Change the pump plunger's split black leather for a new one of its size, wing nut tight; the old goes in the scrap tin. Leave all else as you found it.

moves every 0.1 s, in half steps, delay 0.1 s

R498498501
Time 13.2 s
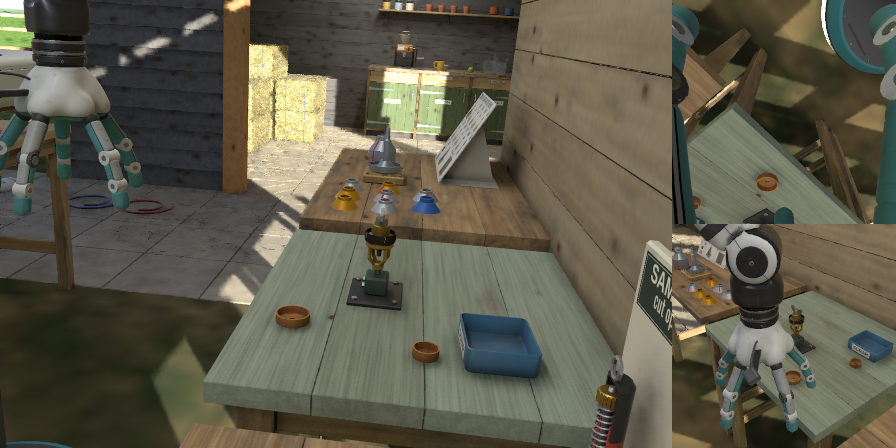C517 R418552446500600500520500598158t500410647i585472647m553573647r447573647l415472647e369415497

Ri502499499l498499499
Ri510497495l490497495
Ri519494489l481494489
Ri518494489l482494489
Ri516495489l484495489
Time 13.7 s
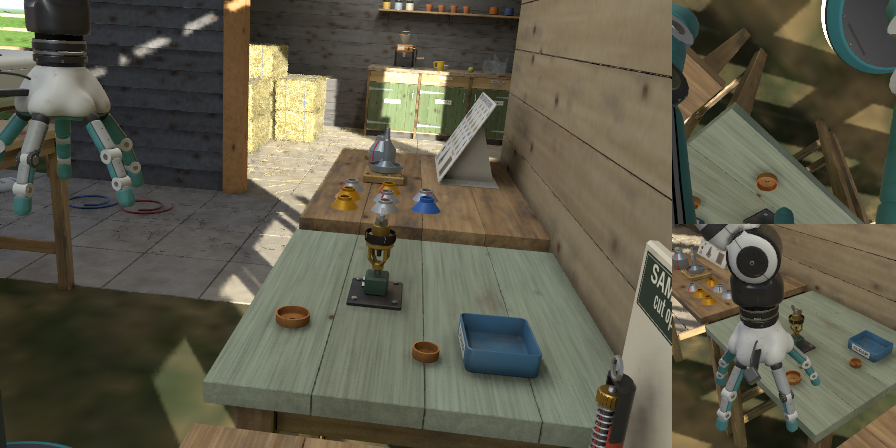C517 R418552446500600500520500598158t500410647i598468640m553573647r447573647l402468640e370415497

Ri512496491l488496491
hold
hold
hold
B503500500
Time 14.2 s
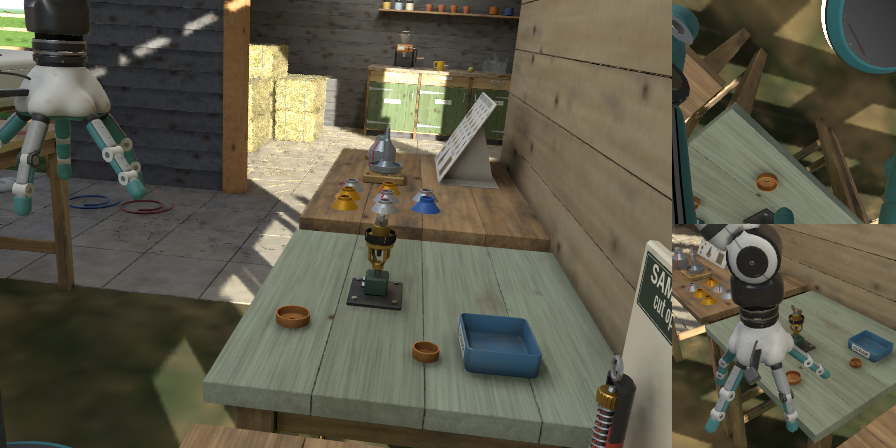C517 R418552446500600500520500598158t500410647i613463629m553573647r447573647l387463629e370415497

B509500500
B518500500
B527501500
B536501500
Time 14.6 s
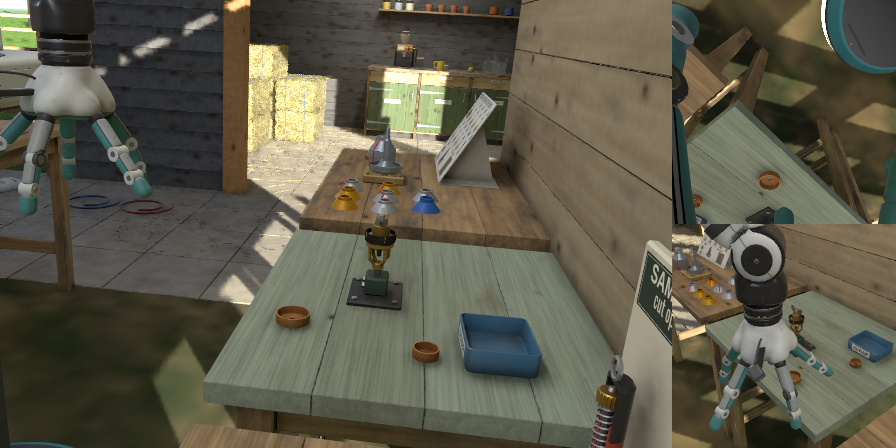C517 R421551446500600500520500598158t500410647i613463629m553573647r447573647l387463629e373415496

B542501499
B546500499
B548501500
B549501500
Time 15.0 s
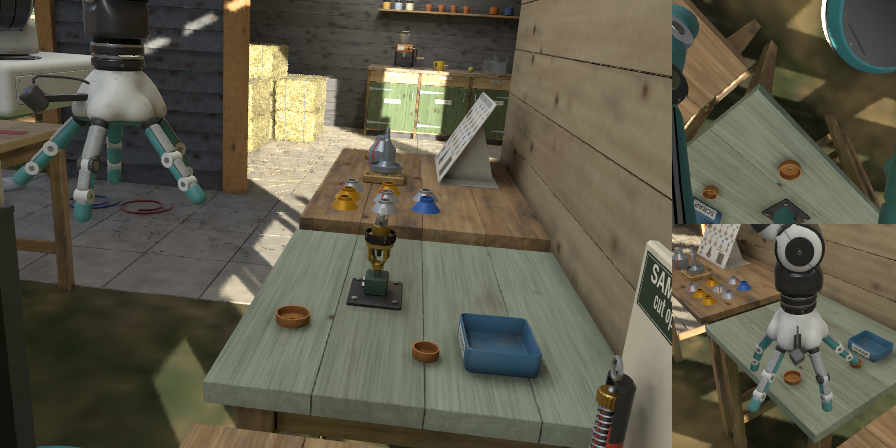C517 R438552442500600500520500598158t500410647i613463629m553573647r447573647l387463629e390415493

B548501500
B546500500
B541500500
B535501499
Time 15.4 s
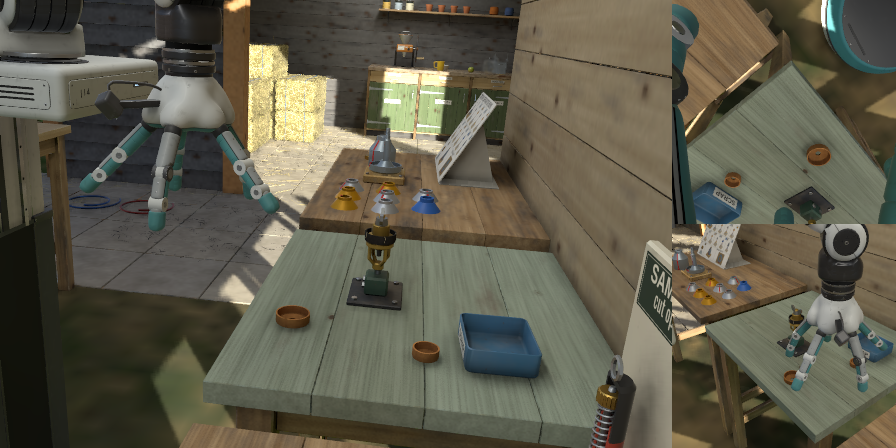C517 R460552439500600500520500598158t500410647i613463629m553573647r447573647l387463629e411415489

B528501499
B520500500
B511500500
hold
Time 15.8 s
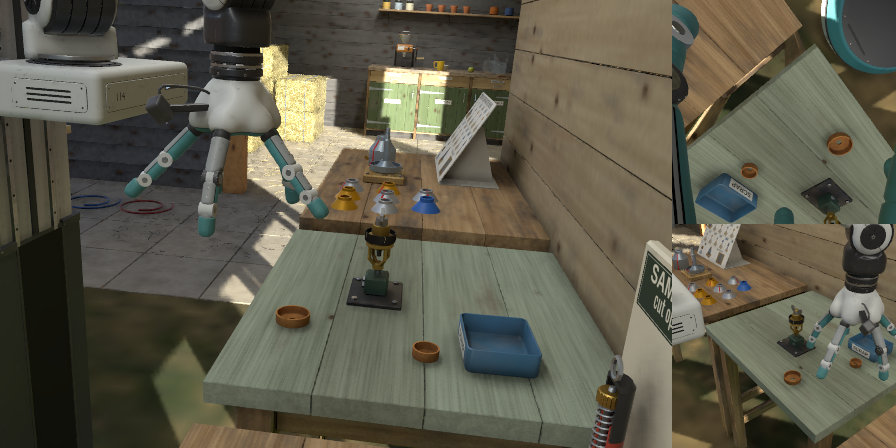C517 R472552436500600500520500598158t500410647i613463629m553573647r447573647l387463629e424415487

hold
hold
hold
hold
